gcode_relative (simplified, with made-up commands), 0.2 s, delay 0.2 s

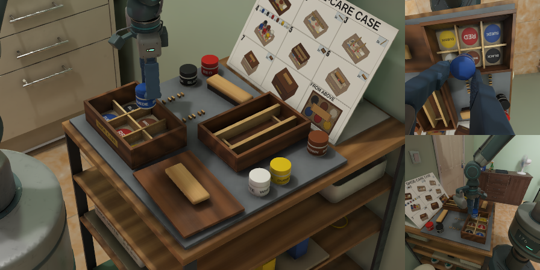R 399 -290 140, 0 -1 -100, 96 27 0, 44. Base. Camera -856 -491 1035, 77 5 -64, 7 -100 0

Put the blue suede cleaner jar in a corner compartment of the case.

G91 G1 X8.8 Y31.3 Z-8.1 A0.0 B0.4 C-2.1 S33.9
